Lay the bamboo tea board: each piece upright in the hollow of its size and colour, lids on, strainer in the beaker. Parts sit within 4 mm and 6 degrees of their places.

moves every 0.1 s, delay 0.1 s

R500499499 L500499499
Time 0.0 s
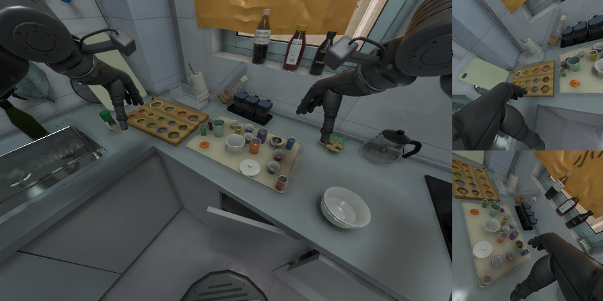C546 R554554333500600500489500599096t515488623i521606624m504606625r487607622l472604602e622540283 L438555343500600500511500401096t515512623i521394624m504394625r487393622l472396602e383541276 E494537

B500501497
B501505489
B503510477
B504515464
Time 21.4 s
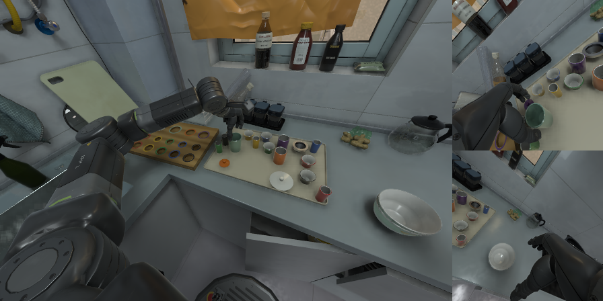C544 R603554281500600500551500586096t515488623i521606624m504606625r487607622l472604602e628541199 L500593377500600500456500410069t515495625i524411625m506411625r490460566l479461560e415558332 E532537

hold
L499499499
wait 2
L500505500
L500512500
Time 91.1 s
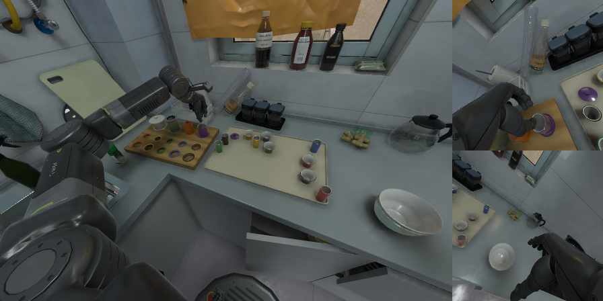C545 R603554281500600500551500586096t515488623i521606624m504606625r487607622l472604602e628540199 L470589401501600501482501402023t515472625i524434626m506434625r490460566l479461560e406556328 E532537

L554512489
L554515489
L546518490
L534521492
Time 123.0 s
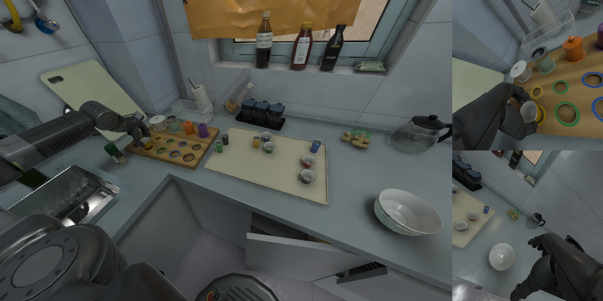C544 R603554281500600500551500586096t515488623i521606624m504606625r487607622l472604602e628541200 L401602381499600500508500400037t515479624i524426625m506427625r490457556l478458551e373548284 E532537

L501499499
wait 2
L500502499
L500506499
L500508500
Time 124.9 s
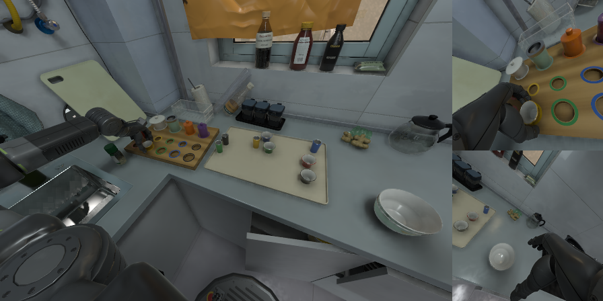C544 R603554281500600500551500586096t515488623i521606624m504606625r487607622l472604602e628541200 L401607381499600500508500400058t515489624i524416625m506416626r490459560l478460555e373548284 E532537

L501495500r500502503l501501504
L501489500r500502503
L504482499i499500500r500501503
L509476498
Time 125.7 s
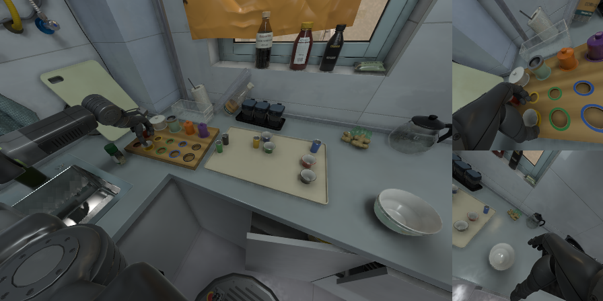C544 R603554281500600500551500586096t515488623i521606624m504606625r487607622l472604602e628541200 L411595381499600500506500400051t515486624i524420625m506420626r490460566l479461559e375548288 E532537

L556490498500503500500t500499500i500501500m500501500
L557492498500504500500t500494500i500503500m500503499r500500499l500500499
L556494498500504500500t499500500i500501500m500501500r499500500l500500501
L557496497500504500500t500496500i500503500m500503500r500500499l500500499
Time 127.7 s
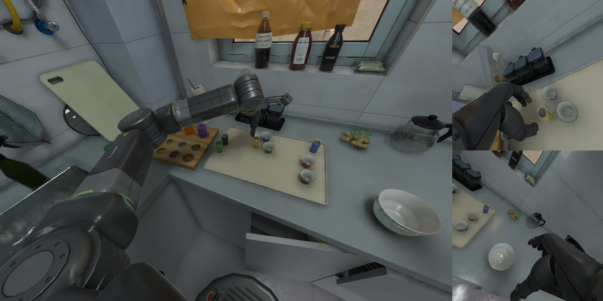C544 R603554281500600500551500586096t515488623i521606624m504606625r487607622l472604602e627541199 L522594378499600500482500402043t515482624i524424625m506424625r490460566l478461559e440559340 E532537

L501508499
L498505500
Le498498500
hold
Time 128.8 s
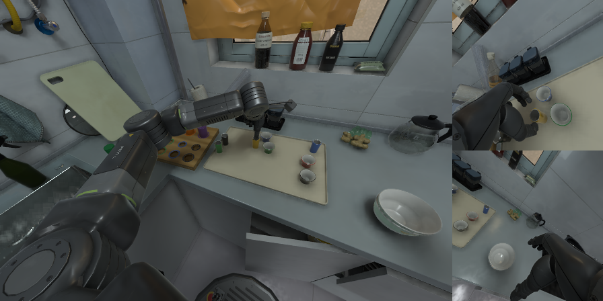C544 R603554281500600500551500586096t515488623i521606624m504606625r487607622l472604602e627541199 L522597378500600500482500402043t515482624i524424625m506424625r490460566l478461559e440559340 E532537

hold
L499505499
L499511499
L499516499
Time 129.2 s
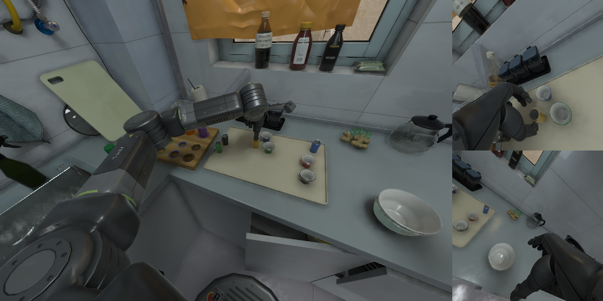C544 R603554281500600500551500586096t515488623i521606624m504606625r487607622l472604602e627541199 L522600378500600500482500402043t515482624i524424625m506424625r490460566l478461559e440561340 E532537

L499515500t500497500i500503500m500502500
L499513499t500496500i500502500r500500499
L499507500t500498500i500502500
L500503499t500496500i500502500m500502500
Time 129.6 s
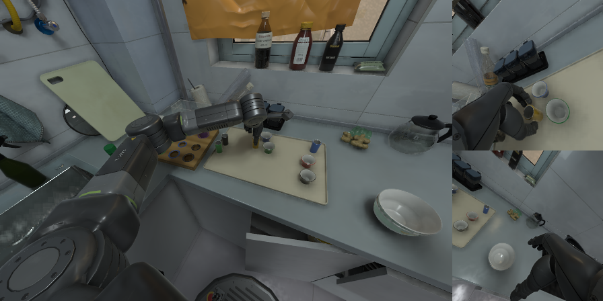C544 R603554281500600500551500586096t515488623i521606624m504606625r487607622l472604602e627541199 L522605378500600500482500402038t515479624i524426625m506426625r490460566l478461559e439563339 E532537

Lt500501500i500501500m500501500
Lt500501500
Lt500498500i500503500m500502500
Lt500491500i500508500m500508500
Lt500488500i500512500m500512500
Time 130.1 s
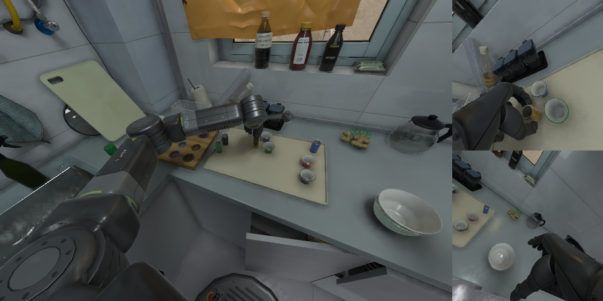C544 R603554281500600500551500586096t515488623i521606624m504606625r487607622l472604602e627541199 L522605378500600500482500402034t515478624i524429625m506428625r490460566l478461559e439563339 E532537

Lt500497499i500502499m500502499
Lt501493498i499502499m500501499r500499498l501500499
L499499500t501488496i499503498m500503498r500500497l501499497
L499498500i499505499r500500497
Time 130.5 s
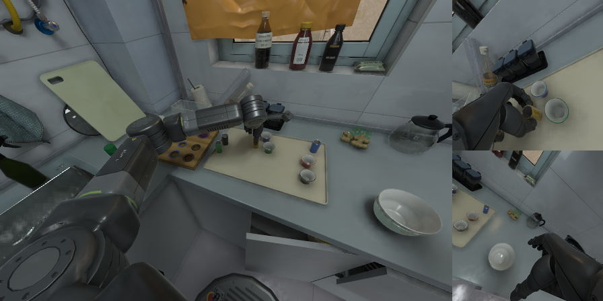C544 R603554281500600500551500586096t515488623i521606624m504606625r487607622l472604602e627541199 L522605378500600500482500402025t515473624i524433625m506433625r490460565l479461559e439563339 E532537

L499495500t501490498i499506499m500505499r500500497l501500497
L499491499t501491498m500506498r500500497l500500498
L499486499r500500497l500500498
L499482499m500505498r500500497l500499498
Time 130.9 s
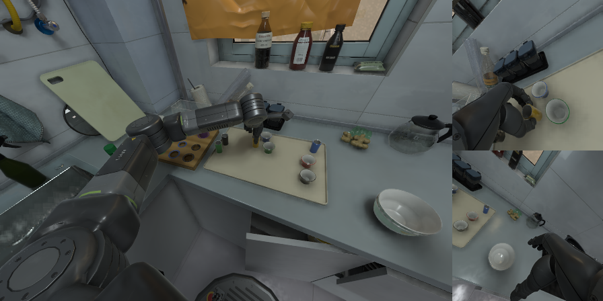C544 R603554281500600500551500586096t515488623i521606624m504606625r487607622l472604602e627541199 L522603378500600500482500402024t515472624i523434625m506433625r490460561l479460555e440562340 E532537

L499482500
L500486499r500499498l500499498
L499493499
hold
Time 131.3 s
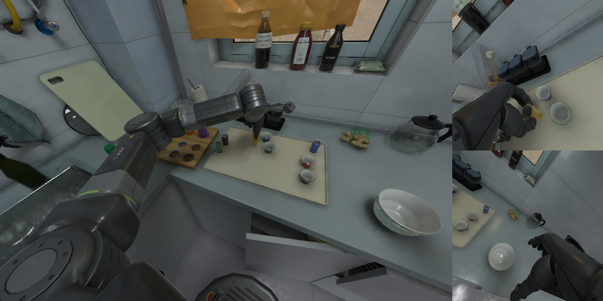C544 R603554281500600500551500586096t515488623i521606624m504606625r487607622l472604602e627541199 L522597378500600500482500402024t515472624i523434625m506433625r490459558l478459552e440560340 E532537

L499499500r500499499l500499499
hold
hold
L498492500r499499499
L495485500e496491500
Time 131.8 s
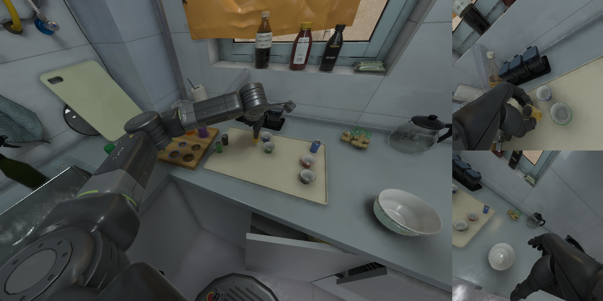C544 R603554281500600500551500586096t515488623i521606624m504606625r487607622l472604602e627541199 L522597378500600500482500402024t515472624i523434625m506433625r490458557l478458551e440560340 E532537

L483476502e486487499
L470473504500498500500e476488497
L456475507500497499500e467491494
L448480508500496499500e460493490
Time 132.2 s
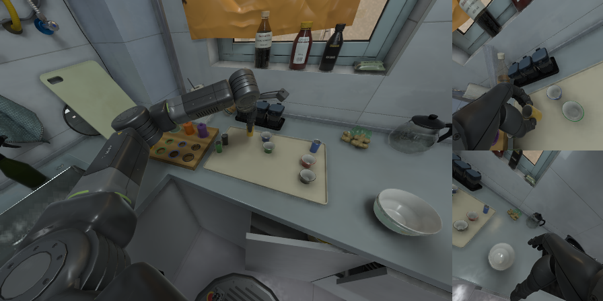C545 R603554281500600500551500586096t515488623i521606624m504606625r487607622l472604602e627541199 L511587379500600500484500401024t515472624i523434625m506433625r490458556l478458551e431555338 E532537

L443485508500495500500e456495486
L443490508500495500500e458497484
L443494508500495500500e457498481
L442496509500495500500
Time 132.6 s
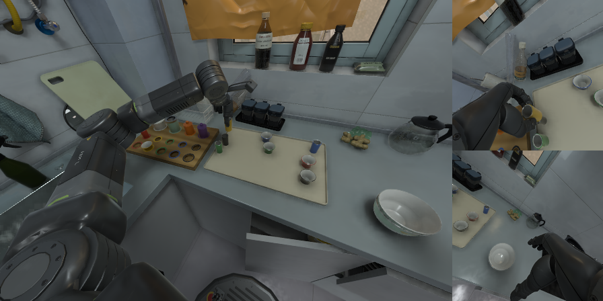C544 R603554281500600500551500586096t515488623i521606624m504606625r487607622l472604602e628541199 L488583383501600501491501400024t515472624i523434625m506433625r490458556l478458551e413554332 E532537

L442496509500495500500
L443498509500495500500
L442498508500494500500
L442498508500494500500
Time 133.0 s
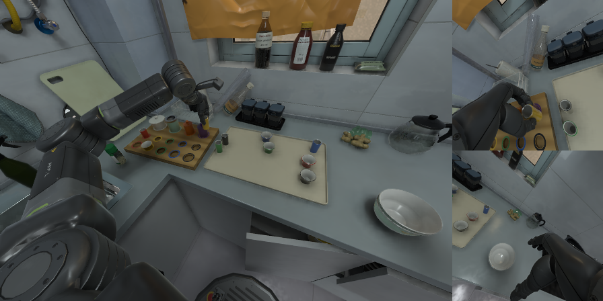C544 R603554281500600500551500586096t515488623i521606624m504606625r487607622l472604602e628541199 L464582387501600501499501400024t515472624i523434625m506433625r490458556l478458551e398553321 E532537

L443499508500494500500
L443500509500494500500
L444501509500495500500
L442502508500495500500
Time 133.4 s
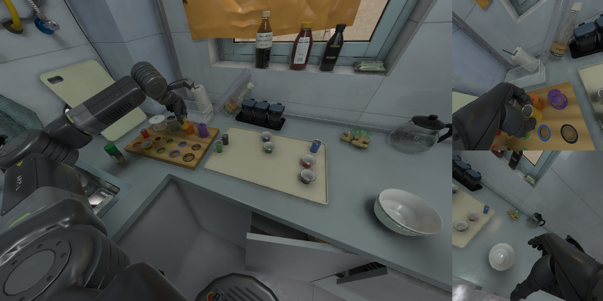C544 R603554281500600500551500586096t515488623i521606624m504606625r487607622l472604602e628541199 L441582391501600500507500400024t515472624i523434625m506433625r490458556l478458551e387553311 E532537

L442504508501495500500
L443507508501495500500
L447512508500495500500
L450517507500496500500t500491498
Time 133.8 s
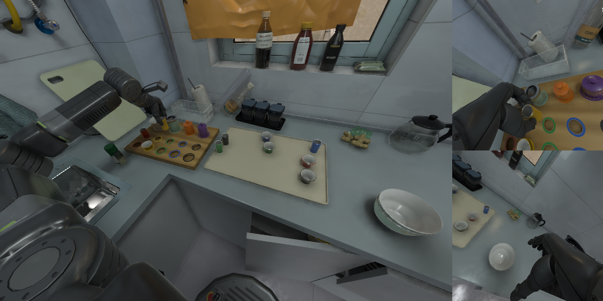C544 R603554281500600500551500586096t515488623i521606624m504606625r487607622l472604602e628541200 L417586394502600501514501401024t515472624i523434625m506433625r490458556l478458551e381551302 E532537

L463522505
L477525503500498500500
L490520501
L497514500
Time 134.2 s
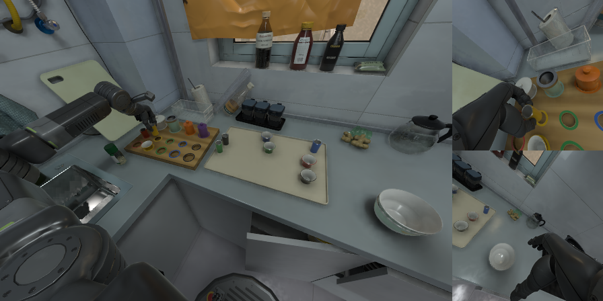C544 R603554281500600500551500586096t515488623i521606624m504606625r487607622l472604602e628541200 L406596396502600500516500401024t515472624i523434625m506433625r490458556l478458551e379551298 E532537

L501506499
L502503499
L501500499
hold
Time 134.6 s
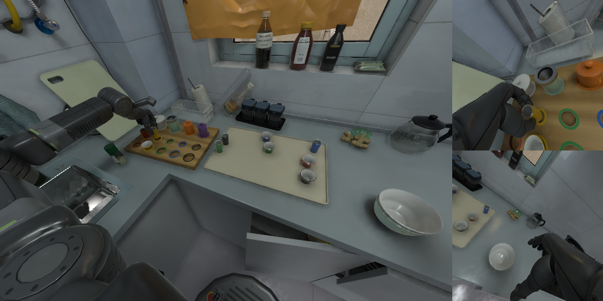C544 R603554281500600500551500586096t515488623i521606624m504606625r487607622l472604602e628541199 L406598396502600501516500401024t515472624i523434625m506433625r490458556l478458551e379551298 E532537

hold
hold
hold
L502497499
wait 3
L501502499
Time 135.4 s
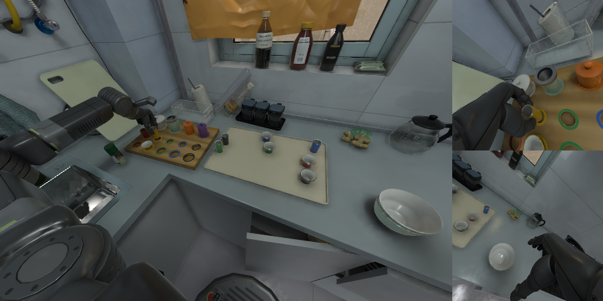C544 R603554281500600500551500586096t515488623i521606624m504606625r487607622l472604602e628541200 L406598396502600501516500401024t515472624i523434625m506433625r490458556l478458551e379551298 E532537

L501506499
L501508499
L500507499
L500506499
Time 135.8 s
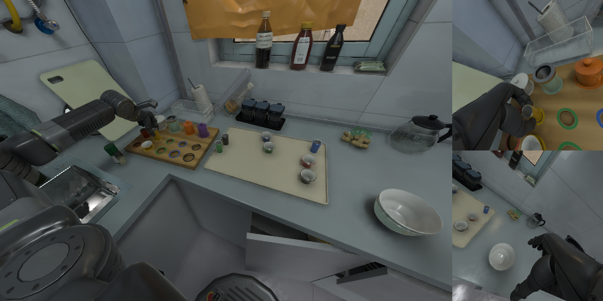C544 R603554281500600500551500586096t515488623i521606624m504606625r487607622l472604602e628541200 L407601396502600501516500401024t515472624i523434625m506433625r490458556l478458551e379551298 E532537

L500505499t500493498i500504499m500503499
L501503499t500498500i500501500m500501500
Lt500501500i500499500m500499500
Lt500501500i500498500m500499500
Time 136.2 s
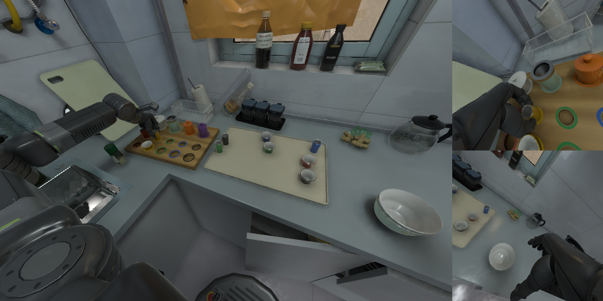C544 R603554281500600500551500586096t515488623i521606624m504606625r487607622l472604602e628541200 L407603396502600501516500401026t514474624i524433626m506433625r490458556l478458551e379551298 E532537

Lt500501500i500498500m500498500
Lt500502500i500497500m500497500
Lt500505500i500494500m500494500r500501501l500501501
Lt500507500i500493500m500494500r501503503l500500503
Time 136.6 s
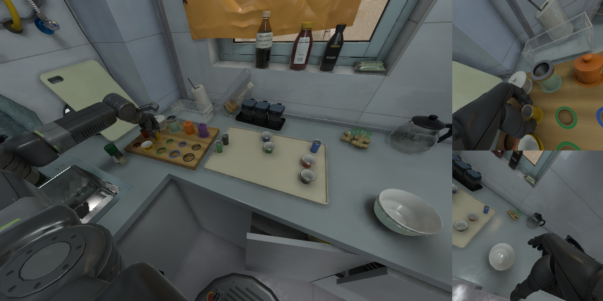C544 R603554281500600500551500586096t515488623i521606624m504606625r487607622l472604602e628541200 L407603396502600501516500401032t514476624i524429626m506429625r490458556l478458551e379551298 E532537

Lr500501506l500501504
Lm500498500r500501505
Lt501502500l501503504
L500495499r500500502l501502503
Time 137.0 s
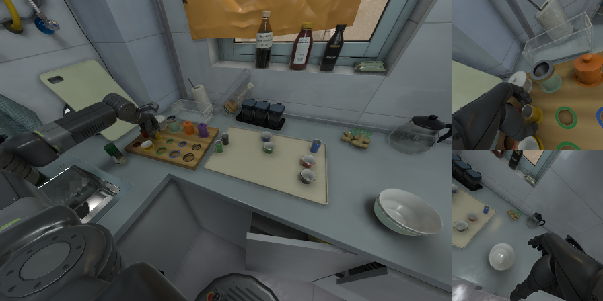C544 R603554281500600500551500586096t515488623i521606624m504606625r487607622l472604602e628541200 L407603396502600501516500401042t515482624i524424626m506425625r490460562l478460556e379551298 E532537

L500489499r500500502l501501503
L502480499r500500502
L506470497501501500500r500500502
L515465493501503500500t500505500i500495500m500494500l500500501
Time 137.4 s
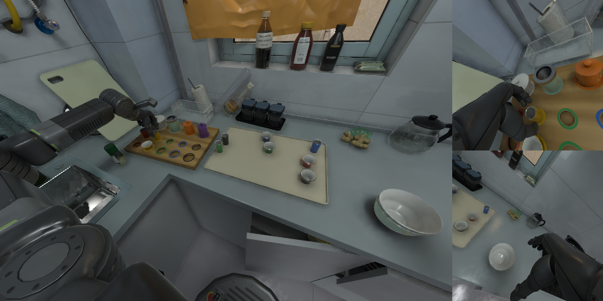C544 R603554281500600500551500586096t515488623i521606624m504606625r487607622l472604602e628541199 L407596396502600501516501401043t515482624i524424626m506425625r490460565l479461559e379550298 E532537

L528467487500506501500t500508500i500491500m500491500
L541474482500508501500
L548483479500510500500
L551490478500511500500t500502500i500499500
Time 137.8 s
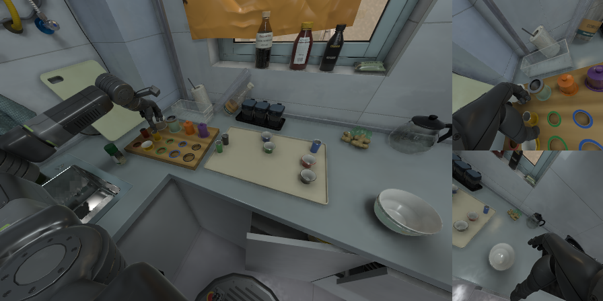C544 R603554281500600500551500586096t515488623i521606624m504606625r487607622l472604602e628541200 L422585389501600501506501400059t515490624i524416626m506416625r490460566l479461560e379550299 E532537

L551494478499511500500
L552497477499512500500
L553499477500513500500
L553501477500513500500
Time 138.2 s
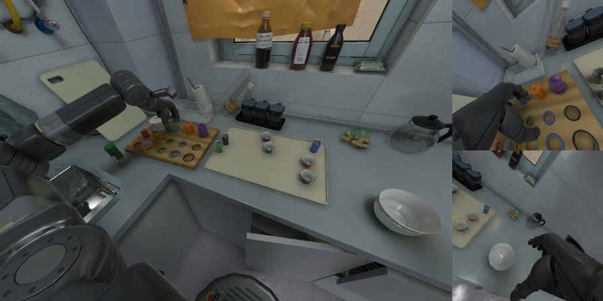C544 R603554281500600500551500586096t515488623i521606624m504606625r487607622l472604602e628541200 L443584381501600501489501401060t515491624i524416626m506416625r490460566l479461560e382551304 E532537

L552502477500514500500
L551503478499514500500e514502519
L551503478500514500500e516501521
L552502477500514500500e520501523
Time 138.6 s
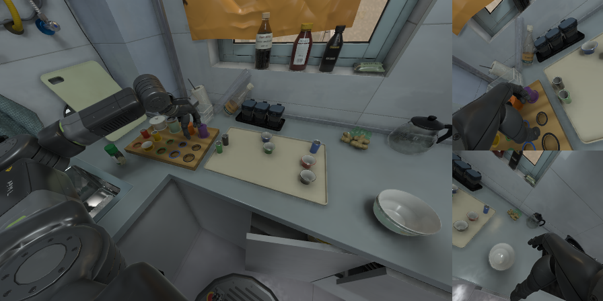C544 R603555282500600500551500586096t515488623i521606624m504606625r487607622l472604602e628541200 L465586372501600501469501405060t515491624i524416626m506416625r490460566l479461560e388554312 E532537

L552504477500514500500
L553502477500515499500
L551503477500515500500
L551503477500515500500
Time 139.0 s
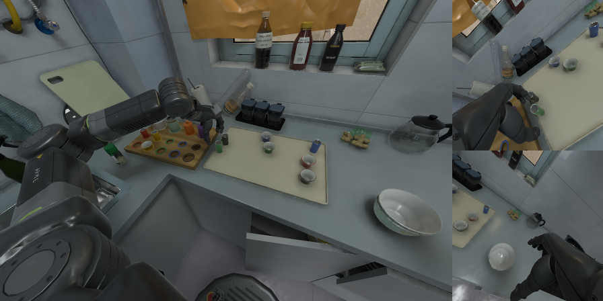C544 R603554281500600500551500586096t515488623i521606624m504606625r487607622l472604602e628541200 L486587363501600501450501413060t515491624i524416626m506416625r490460566l479461560e398555322 E532537

L551503477500514500500
L551503478500514500500e536502523
L552503477500514500500e539501522
L551502477500514500500e541502520
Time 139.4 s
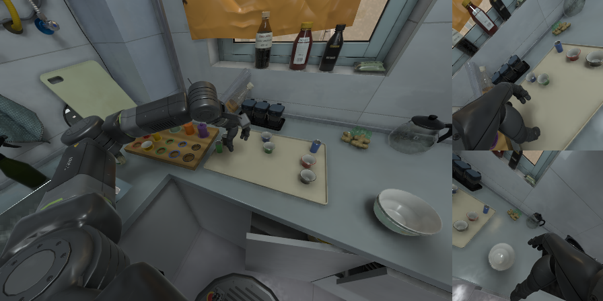C544 R603554281500600500551500586096t515488623i521606624m504606625r487607622l472604602e628541200 L508589354500600500433500425060t515491624i524416626m506416625r490460566l479461560e414556332 E532537

L551503477500514500500e543504518
L550503478500513499500e544504515
L551504477500513499500e546504512
L550505477500512500500e548504509
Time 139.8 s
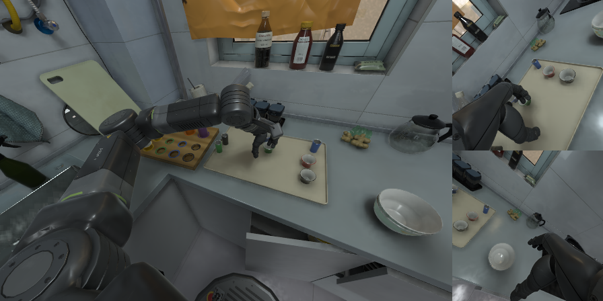C545 R603554281500600500551500586096t515488623i521606624m504606625r487607622l472604602e627541199 L529591345500600500420500440060t515491624i524416626m506416625r490460566l479461560e432557339 E532537

L550506478500512500500e547504507
L549508478500511499500e547505504
L548509479500510499500e546506501
L543511481500508499500e542506498
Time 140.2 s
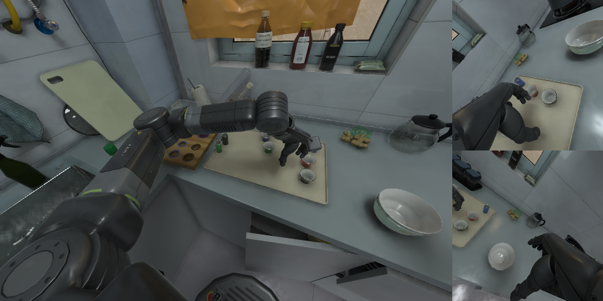C545 R603554281500600500551500586096t515488623i521606624m504606625r487607622l472604602e627541199 L550594336500600500412500453060t515491624i524416626m506416625r490460566l479461560e452559341 E532537

L531514485500506500500
L518514491501504500500
L507511496
L501508499500500499500
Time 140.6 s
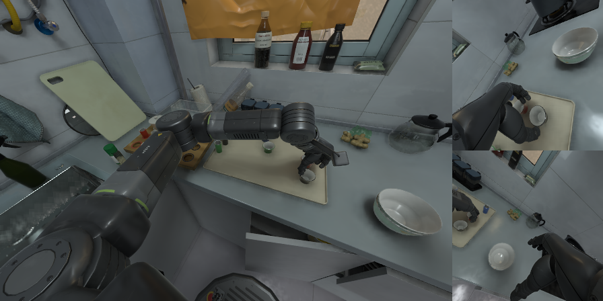C544 R603554281500600500551500586096t515488623i521606624m504606625r487607622l472604602e627541199 L560600332499600500409499459060t515491624i524416626m506416625r490460566l479461560e461562340 E532537

L498505500
hold
L499500500
hold
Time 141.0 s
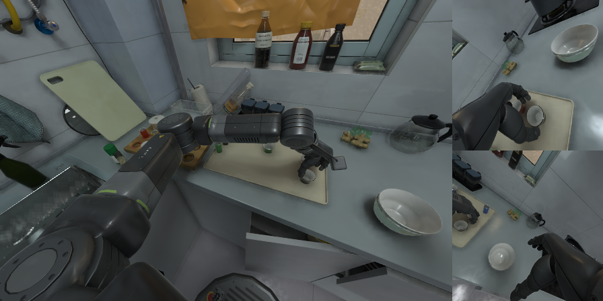C544 R603554281500600500551500586096t515488623i521606624m504606625r487607622l472604602e627541199 L560602332500600500409500459060t515491624i524416626m506416625r490460566l479461560e461563340 E532537

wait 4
L497499500
L496500500
hold
hold
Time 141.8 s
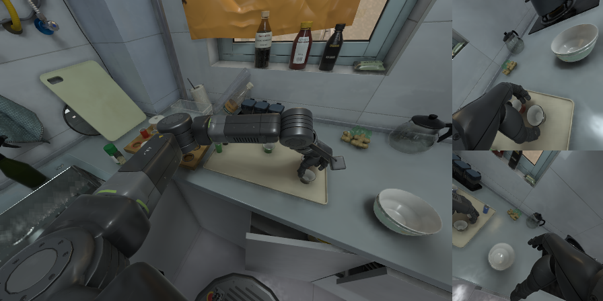C544 R603554281500600500551500586096t515488623i521606624m504606625r487607622l472604602e627541199 L559602332500600500409500459060t515491624i524416626m506416625r490460566l479461560e460563340 E532537

hold
L499504499
L499509499
L499513500
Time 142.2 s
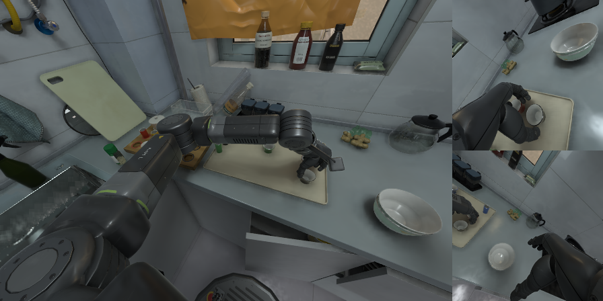C544 R603554281500600500551500586096t515488623i521606624m504606625r487607622l472604602e627541199 L559604332500600500409500459060t515491624i524416626m506416625r490460566l479461560e460564340 E532537

L499513500t500498500i500502500m500502500
L499510500t500496500i500501500
L499507500t500491500i500503500m500504500r500499498l500499498
L499503500t500499500i500501500m500501500r500500501l501500500
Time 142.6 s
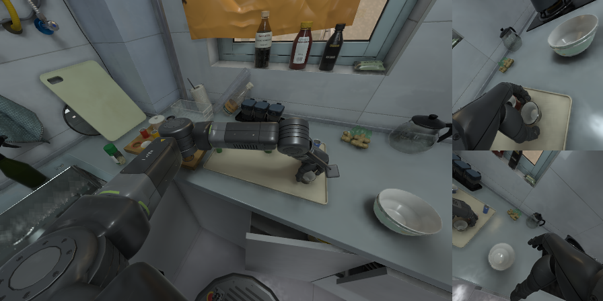C544 R603554281500600500551500586096t515488623i521606624m504606625r487607622l472604602e627541199 L559609332500600500409500459054t515486624i524417626m506418625r490460565l478461559e460567339 E532537

Lt500502500i500501500r500500501
Ll500500501
Lt500497500i500502500m500503500
Lt500491500i500508500m500509500
Lt500488500i500512500m500512500
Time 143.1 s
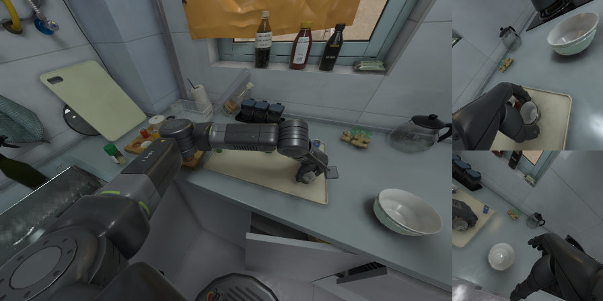C544 R603554281500600500551500586096t515488623i521606624m504606625r487607622l472604602e627541199 L559609332500600500409500459051t515486624i524419626m506420625r490460566l478461560e460567339 E532537

Lt500490500i500512500m500511500
Lt500498499i500500499m500501499
Lt500493498i499499499m500501498r500500497l501500498
L499498500t501488498i499501499m500503498
